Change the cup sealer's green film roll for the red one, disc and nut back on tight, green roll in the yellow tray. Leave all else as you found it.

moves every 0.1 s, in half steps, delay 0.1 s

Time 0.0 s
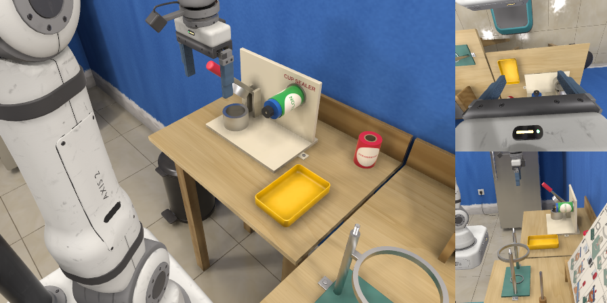C542 R482597405500600500435500576110e452522319

hold
B496500500
B485500500
B473500500
B464500500
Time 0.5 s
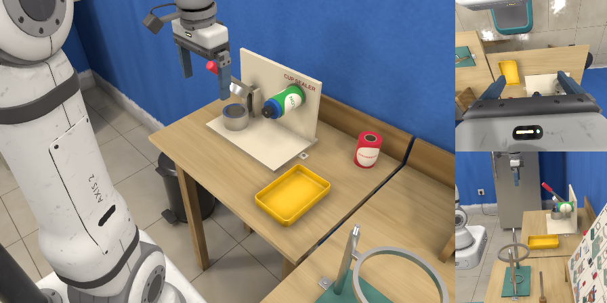C542 R479597402500600500435500576110e450522317

B461500500
B465500500
B475500500
hold
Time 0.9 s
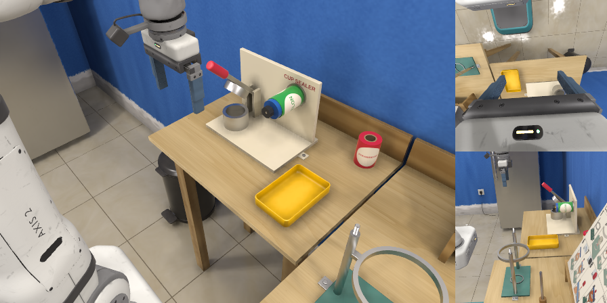C542 R467596391500600500435500576110e437522306

hold
hold
hold
hold
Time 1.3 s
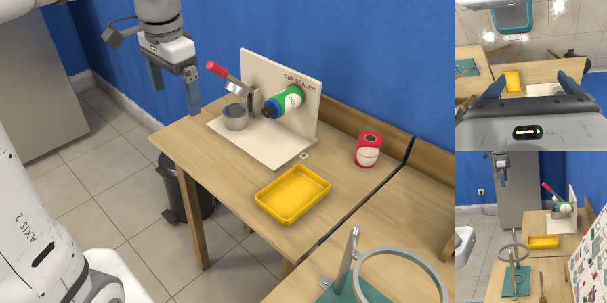C542 R467597391500600500435500576110e437522305

hold
hold
hold
R507506508500502500475
R515516517502504501500
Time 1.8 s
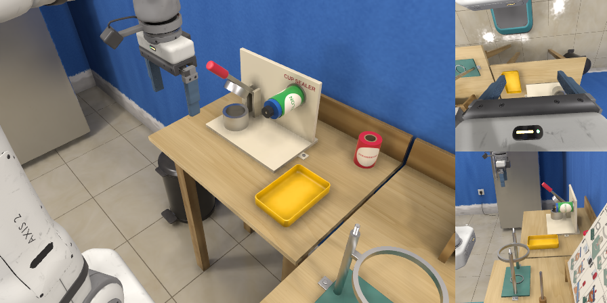C542 R466597391500600500435500576110e437522305

R527530528513506500500
R534542538524508498500
R534546541540510493500
R533548545551510489500
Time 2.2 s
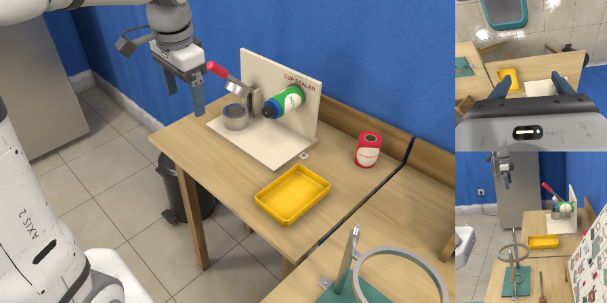C542 R471602397500600508438494578085e438522308

R530544540557512485500
R531544539555514484500
R529544537549514482500
R529544535546514480500
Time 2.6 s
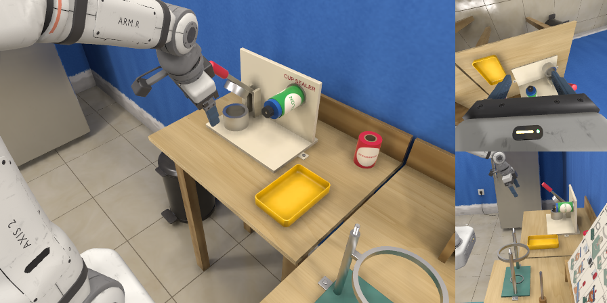C542 R478612406511590543443470577085e436522304

R529544532543514477500
R531546529539514475500
R531546529533514473500
R531546529529514469500
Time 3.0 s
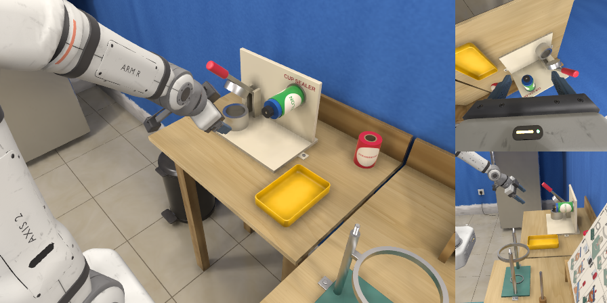C542 R484621412529570565445456571085e438522308

R535542529525516467500
R536540532525516464500
R535538529523514460500
R536538525521514456500
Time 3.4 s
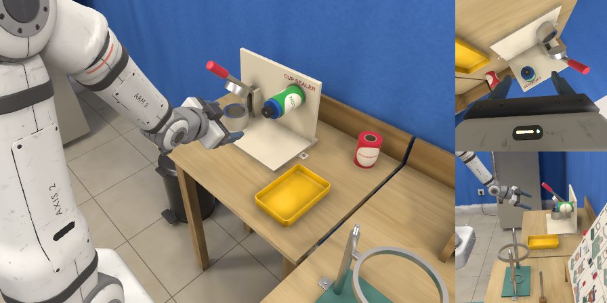C542 R491630419550548573442456569085e445525328

R539534525521516453500
R543528530521518453500
R545522537519518459500
R549516538517516468500
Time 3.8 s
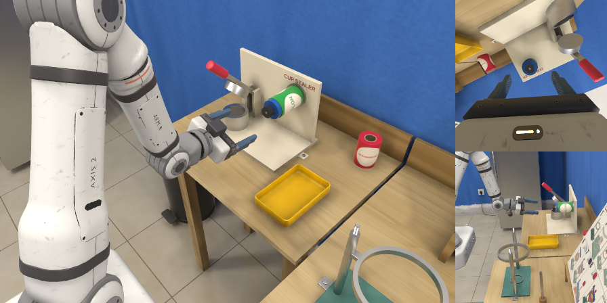C542 R500638425570515570437467570085e453543362

R543508533513510480500
R533502525507506490500
R517496513
R508498506501500498500
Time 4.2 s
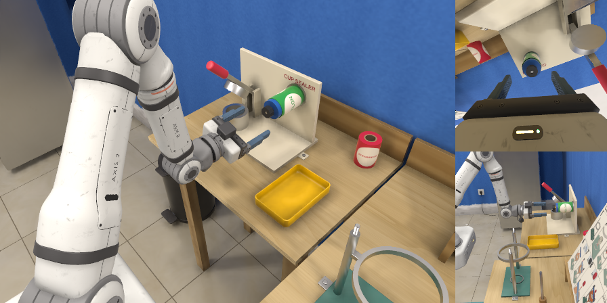C542 R508640431575501566438470572085e456550370

hold
hold
hold
hold
hold
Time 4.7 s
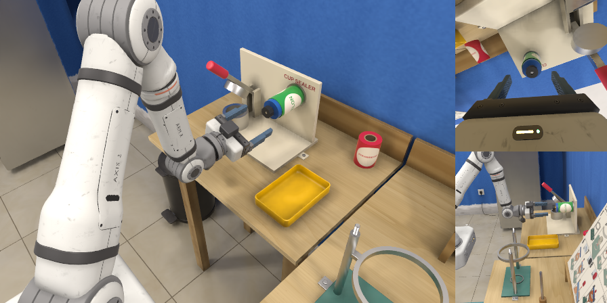C542 R509640432575500566437470572085e457551370

R507498508500500500460
R515496514500500500460
R527494523500500500460
R533494530500500500462
R529494527
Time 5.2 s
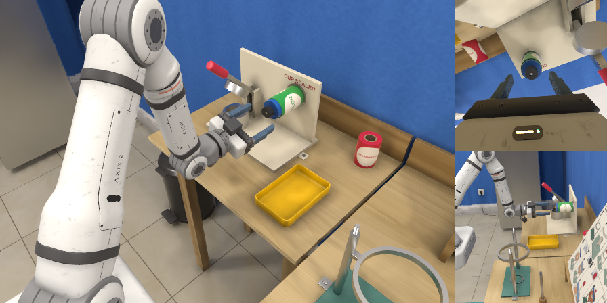C542 R512639435576500566437470572073e459551370

R521498519
R513500510
hold
hold
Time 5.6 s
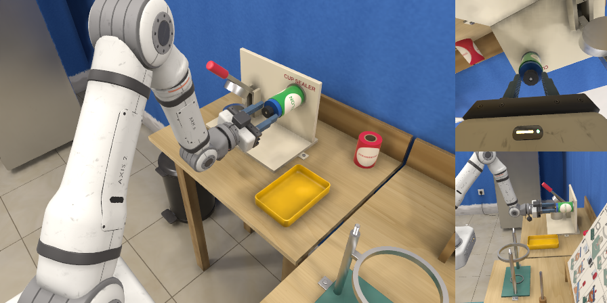C542 R517639439576500565438470572044e461552371

R500498500500500500460
R500498500500500500460
R500500500500500500460
R498500499500500500466
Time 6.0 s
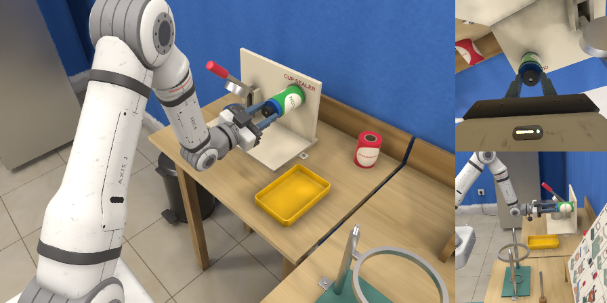C542 R517638440576500566437470572034e461552371

hold
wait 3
R499500502497500498500
R499500502489500492500
R499500502461500468500
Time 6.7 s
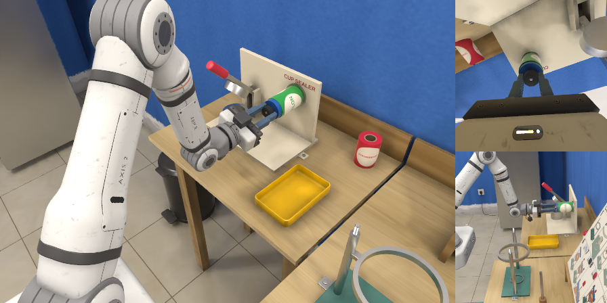C542 R517638439576500565437471572030e461552371

R499500502434500445500
R500500500421500432500
R500500500419500431500
R500500500419500431500
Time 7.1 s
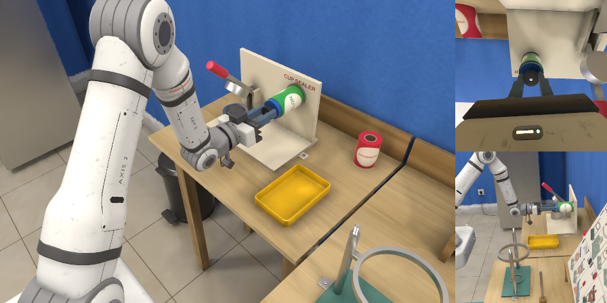C542 R517638440575500566436521574030e461552371

R500500500418500430500
R500500500418500430500
R501500498419502431500
R501500498419502431500
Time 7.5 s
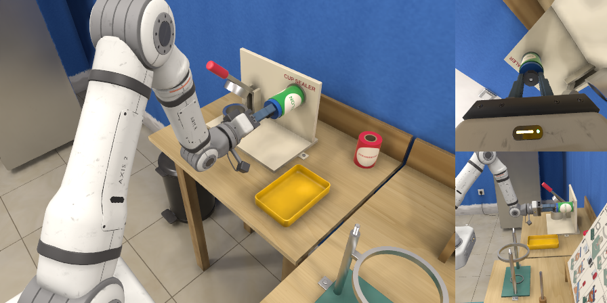C542 R517639440575500566469588536030e461552371

R501498498419502431500
R501498498418502430500
R501498498418502430500
R501498498419502431500
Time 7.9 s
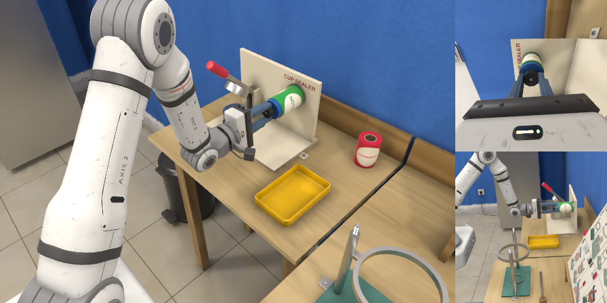C542 R517639440575500566511599488030e461552371

R501496498419502431500
R501496498419502431500
R501496498424502435500
R501496498452502458500
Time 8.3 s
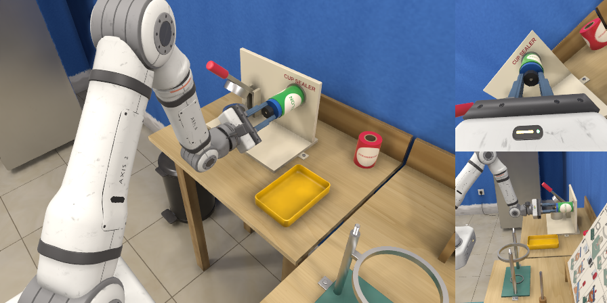C542 R517639440575500566553560440030e461552371

R500496500481502483500
hold
hold
R500496500503502502512
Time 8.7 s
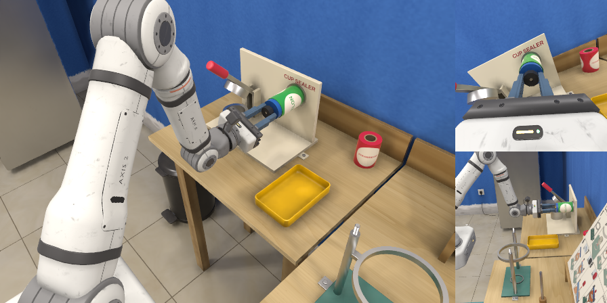C542 R517639440575500566562534429030e461552371

R500496500513502510500
R500496500540502533500
R500500500568500559500
R500502500584500574500
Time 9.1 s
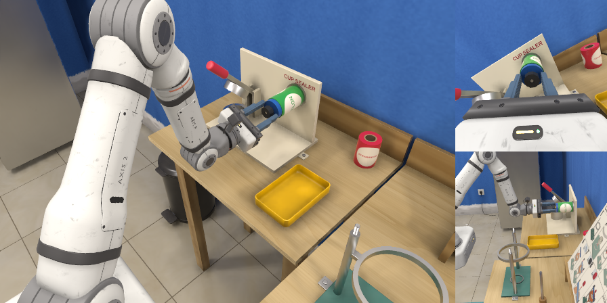C542 R517638440575500566557549434042e461552371

R500502497587500577500
R498500499587500577500
R500500500586500576500
R500500500586500576500
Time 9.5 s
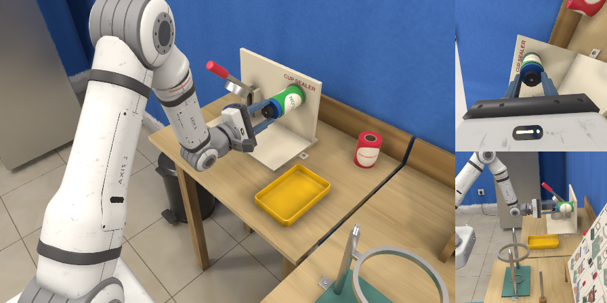C542 R517639440575500566516597482042e461552371

R500500500587500577500
R500500500587500577500
R500500500587500577500
R500500500587500577500
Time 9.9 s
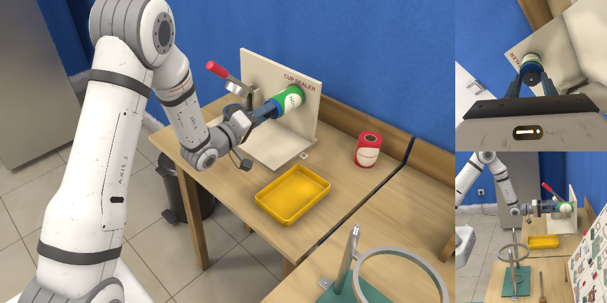C542 R517639440575500566464584541042e461552370

R500500500587500577500
R500498500589500575500
R498498499587500574500
R498500499586500576500
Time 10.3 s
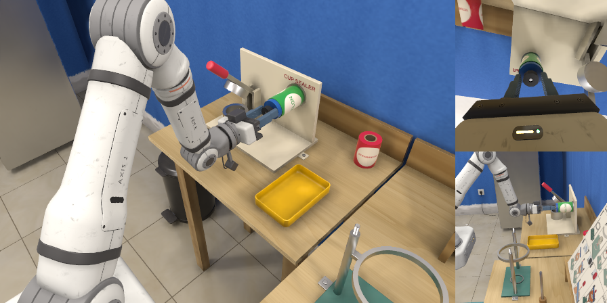C542 R517638440575500566435516574042e461552371

R500500500587500577500
R500500500587500577500
R500500500587500577500
R500498500587500577500
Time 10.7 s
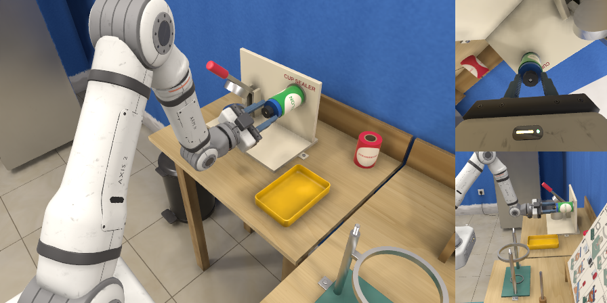C542 R517639440576500566448438560042e461552371

R501498498589500575500
R500500500589500575500
R500500500586500576500
R500500500586500576500
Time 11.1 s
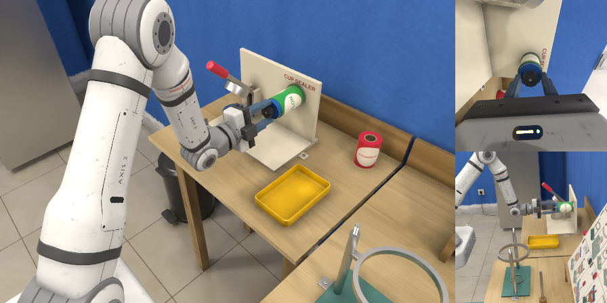C542 R517639440576500566495400506042e461552371

R498500499589500575500
R500500500589500575500
R500500500587500577500
R501498498587500577500
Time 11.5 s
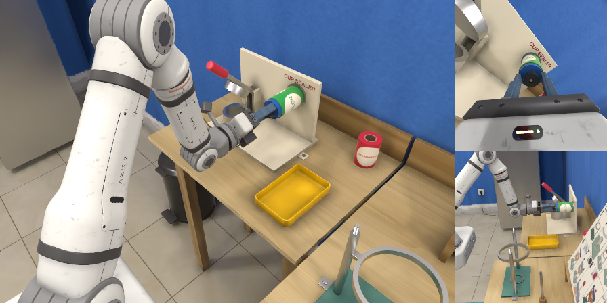C542 R517639440575500566549434443042e461552371

R500500500582500570500
R500500500553500546500
hold
hold
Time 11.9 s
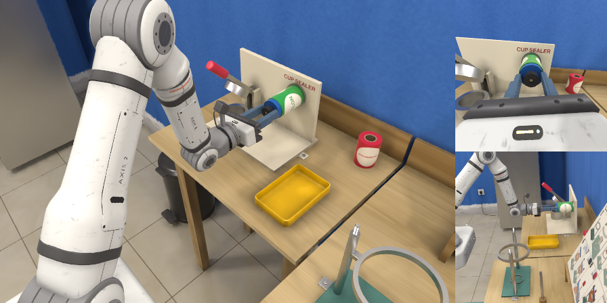C542 R517639440575500566565488425042e461552371

R500498500500500500500
hold
R500500500500500500460
R500500500495500496500
R500500500488500489500
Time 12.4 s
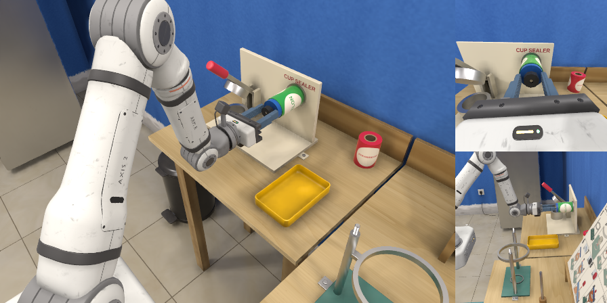C542 R517638440575500566566490425042e461552370

R498498499461500465500
R498500499432500441500
R498500499415500427500
R498500499413500423500
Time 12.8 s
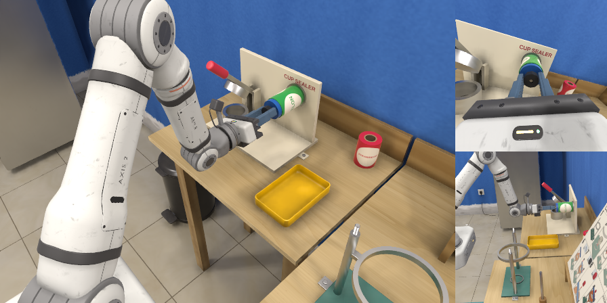C542 R517639440575500566559457432030e461552371

R498500499413500423500
R500498497413500423500
R500498497413500423500
R500498497413500423500
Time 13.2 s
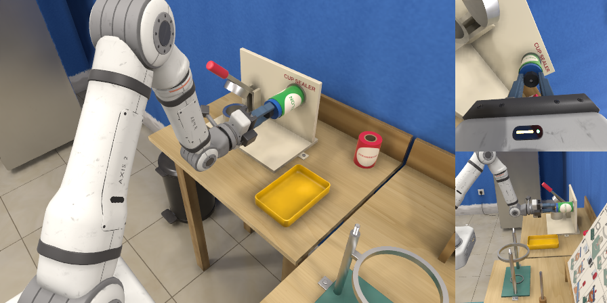C542 R517639440575500566519404478030e461552371

R500498497414500424500
R500498497414500424500
R500496497413500423500
R500496497413500423500
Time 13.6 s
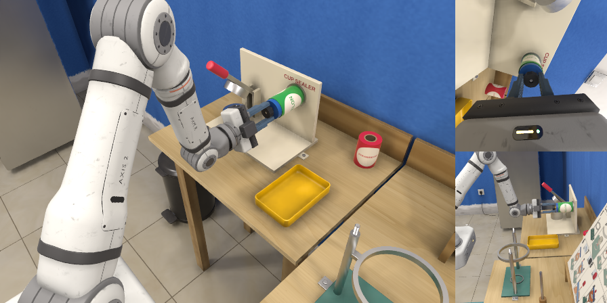C542 R517639440575500566467414538030e461552371

R500496497413500423500
R498496499413500423500
R498496499413500423500
R498496499413500423500
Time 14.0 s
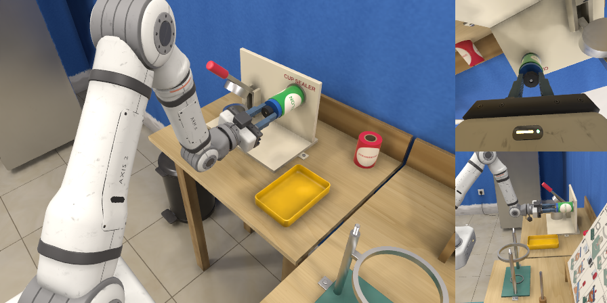C542 R517639440575500566434490575030e461552371

R498496499413500423500
R497496500414500424500
R497496500414500424500
R497496500413500423500
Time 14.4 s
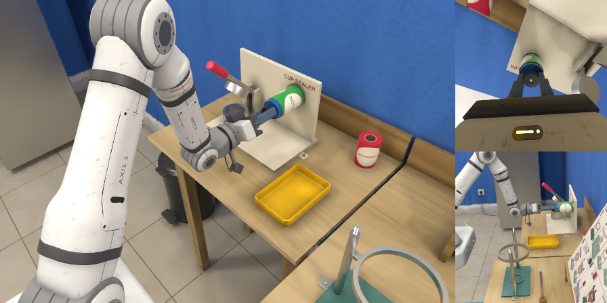C542 R517639439575501566446558561030e461552370

R497496500413500423500
R497496500413498423500
R497496500413498423500
R497498500413498423500
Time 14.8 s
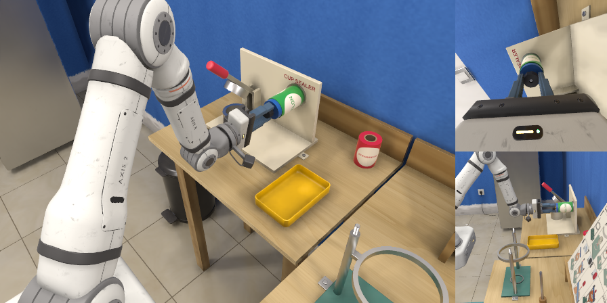C542 R517639439576500565491599509030e461552370

R497498500413498423500
R497498500413498423500
R497498500413500423500
R497498500418500430500
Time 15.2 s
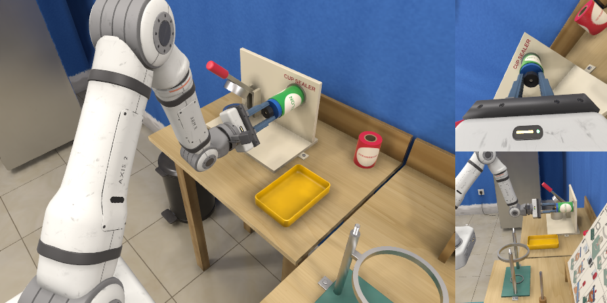C542 R517639439576500566547569445030e461552370

R497500500447500454500
R497500500479500481500
hold
hold
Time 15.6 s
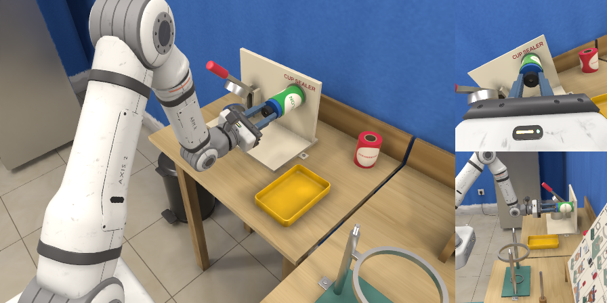C542 R517639439576500565562534429030e461552371

R497500500503500502511
R497500500512500511500
R497500500541500536500
R500500497569500561500
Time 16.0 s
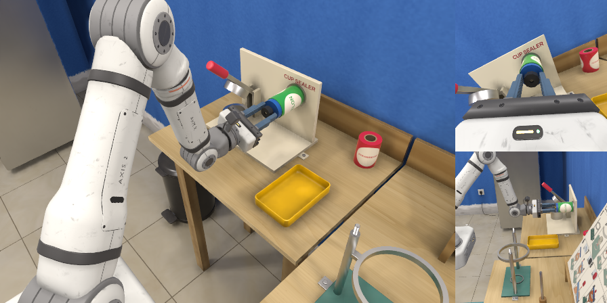C542 R517638439575500566561538430039e461552371

R501500498584500574500
R500500500587500577500
R500500500587500577500
R500500500589500575500
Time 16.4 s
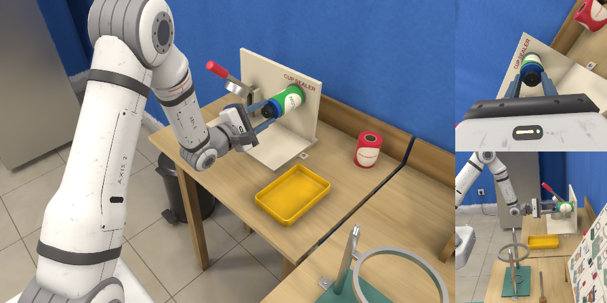C542 R517638439575500566523594474041e461552370

R500500500587500577500
R500500500587500577500
R500498500586500576500
R501500498586500576500
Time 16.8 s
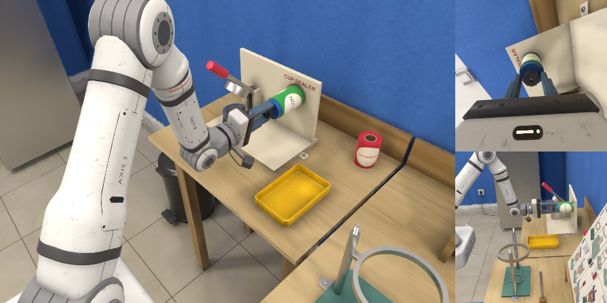C542 R517639439575500566476593527041e461552370

R500500500587500577500
R500500500587500577500
R500498500587500577500
R500500500587500577500
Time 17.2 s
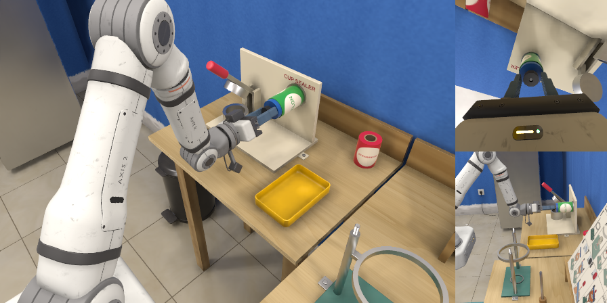C542 R517639439575500566436527572041e461552370

R498500499587500577500
R498500499587500577500
R500498500587500577500
R500498500589500575500
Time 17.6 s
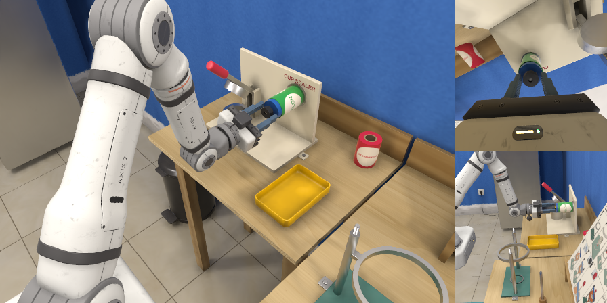C542 R516639439575500566441456567041e461552370

R500500500587502574500
R500500500586500576500
R500500500587500577500
R501500498587500577500
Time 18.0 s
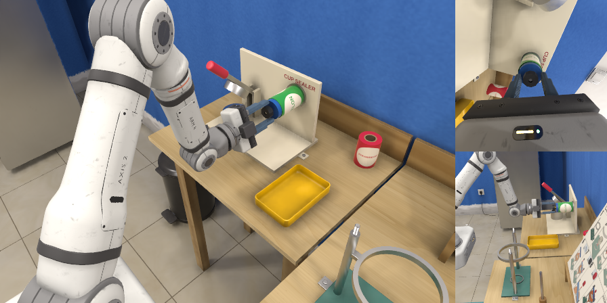C542 R517638439575500566488402514041e461552370

R500500500587500577500
R500498500589500575500
R500498500589500575500
R500500500587500577500
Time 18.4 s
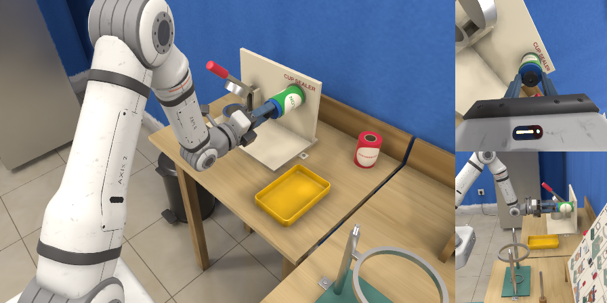C542 R517638439575500566534414461041e461552370

R500500500587500577500
R498500499582500570500
R500500500553500546500
R500500500
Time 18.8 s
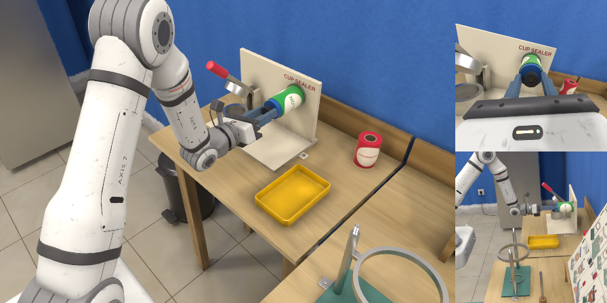C542 R517638439575500566564479426041e461552370

hold
hold
R500500500497500498460
R500500500487500490500
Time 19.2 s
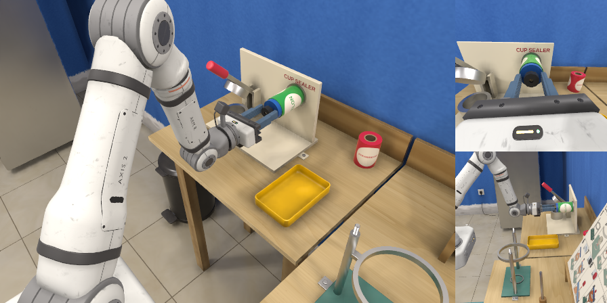C542 R517639439575500566565490425041e461552370

R500498500461500465500
R498498499432500441500
R498498499416500426500
R498498499413500423500
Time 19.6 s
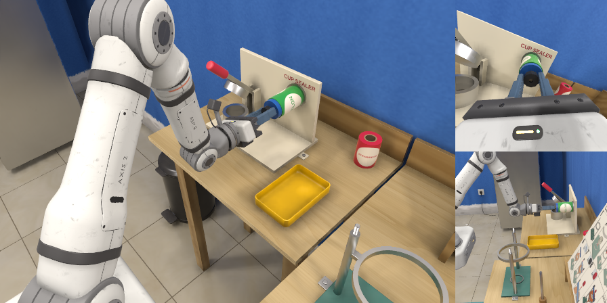C542 R517639439575500566556448436031e461552370

R498498499413500423500
R498498499413500423500
R498498499413500423500
R498498499413500423500
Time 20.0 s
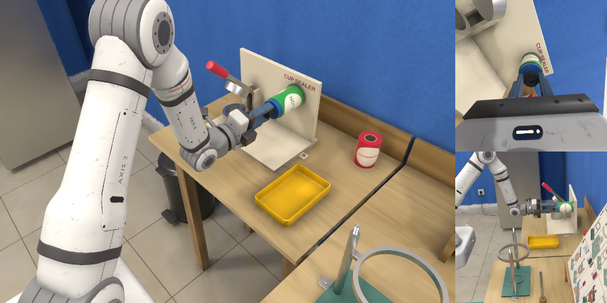C542 R517639439576500565513402485031e461552371

R498498499413498423500
R498498499413500423500
R498498499413500423500
R498498499413500423500
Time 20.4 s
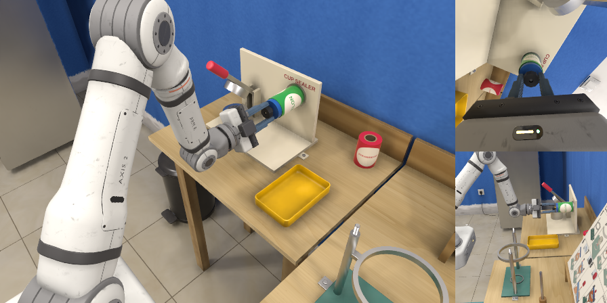C542 R517639439576500566461419545031e461552371

R498496499413500423500
R498496499411500425500
R498496499413500423500
R498496499413500423500
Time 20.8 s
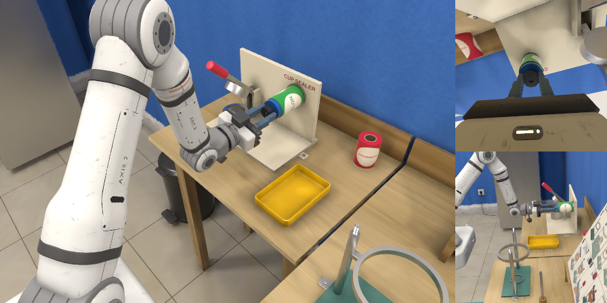C542 R517639439575500566434500575031e461552371

R498496499413500423500
R498496499413500423500
R497496500413500423500
R497496500414500424500
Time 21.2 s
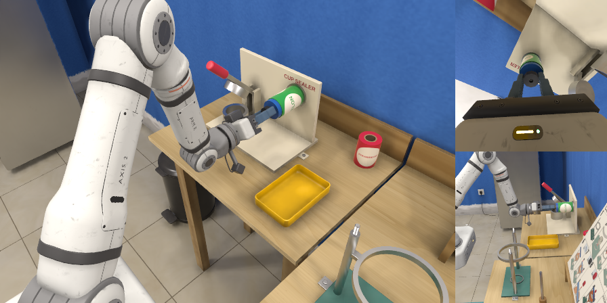C542 R517639439575500566451566556031e461552370

R497496500414500424500
R497498500413500423500
R497498500413500423500
R497498500413500423500
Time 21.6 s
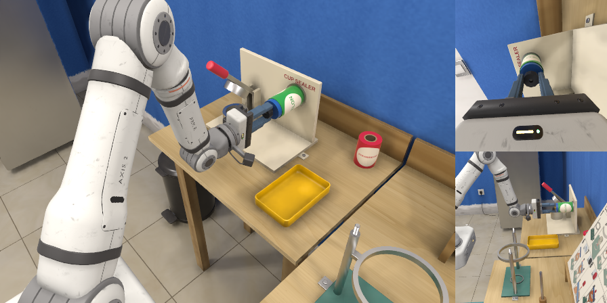C542 R517639439576500565499600502031e461552371

R497498500413500423500
R497498500411500425500
R497498500411500425500
R497498500416500428500
